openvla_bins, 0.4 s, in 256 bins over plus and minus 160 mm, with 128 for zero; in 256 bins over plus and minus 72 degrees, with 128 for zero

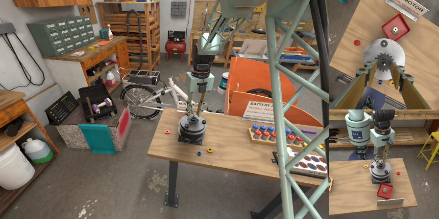R 174 18 870, 0 79 61, 98 -11 14, 42. Base. Camera 732, 0 -80 -60

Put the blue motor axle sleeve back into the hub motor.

132 107 86 127 128 128 57 128 128 128
